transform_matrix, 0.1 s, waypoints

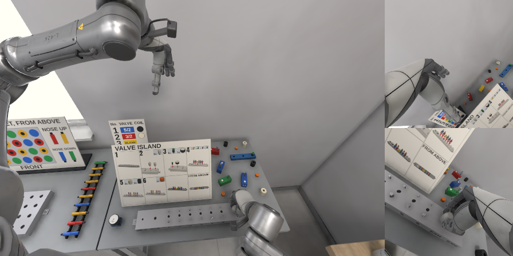R 418 -119 58, -1 1 -100, 96 27 0, 16, tips 16 34 134, 27 66 136, 7 65 135, -11 47 60. L 569 184 540, 0 0 -100, -100 0 0, 104, tips 9 10 133, 25 -112 135, 6 -113 135, -11 -113 131. Base. Head 11 43. Camera 136 15 768, 72 13 -69, 18 -98 0
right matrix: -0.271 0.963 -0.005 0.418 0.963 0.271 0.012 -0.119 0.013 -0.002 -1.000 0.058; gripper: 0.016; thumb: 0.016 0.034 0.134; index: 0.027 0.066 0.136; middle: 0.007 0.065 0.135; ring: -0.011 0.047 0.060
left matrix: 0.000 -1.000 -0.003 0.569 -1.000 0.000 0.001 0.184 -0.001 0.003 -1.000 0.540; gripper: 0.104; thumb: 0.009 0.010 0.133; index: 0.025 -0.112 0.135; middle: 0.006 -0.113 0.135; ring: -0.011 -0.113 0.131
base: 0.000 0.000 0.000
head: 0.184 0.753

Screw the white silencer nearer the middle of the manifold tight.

right matrix: 0.194 0.981 0.003 0.417 0.981 -0.194 0.005 -0.118 0.005 0.002 -1.000 0.058; gripper: 0.001; thumb: 0.018 0.062 0.123; index: 0.023 0.048 0.129; middle: 0.006 0.053 0.130
left matrix: 0.000 -1.000 -0.001 0.569 -1.000 0.000 0.001 0.186 -0.001 0.001 -1.000 0.540
